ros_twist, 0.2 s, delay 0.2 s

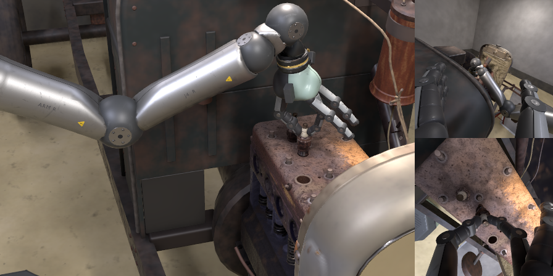R 741 -260 112, 21 0 -98, 79 -59 17, 6, tips 0 -12 144, 23 96 134, 0 12 146, -23 96 134. L 465 34 484, 54 -84 -11, -82 -55 16, 126, tips 0 76 145, 23 -74 147, 0 -74 147, -23 -74 147. Camera 291 -1276 782, 20 82 -53, 97 -25 -1

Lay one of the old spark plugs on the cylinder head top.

right_twist: {linear: {x: -0.003, y: 0.002, z: 0.002}, angular: {x: -0.41, y: 0.00, z: 2.01}}
right_gripper: {position: 0.000}
right_thumb: {thumb_x: 0.000, thumb_y: 0.000, thumb_z: 0.000}
right_index: {index_x: 0.000, index_y: -0.021, index_z: 0.012}
right_middle: {middle_x: 0.000, middle_y: 0.000, middle_z: 0.000}
right_ring: {ring_x: 0.000, ring_y: -0.020, ring_z: 0.010}
left_twist: {linear: {x: 0.000, y: 0.000, z: 0.000}, angular: {x: 0.00, y: 0.00, z: 0.00}}
left_gripper: {position: 0.126}
left_thumb: {thumb_x: 0.000, thumb_y: 0.000, thumb_z: 0.000}
left_index: {index_x: 0.000, index_y: 0.000, index_z: 0.000}
left_middle: {middle_x: 0.000, middle_y: 0.000, middle_z: 0.000}
left_ring: {ring_x: 0.000, ring_y: 0.000, ring_z: 0.000}
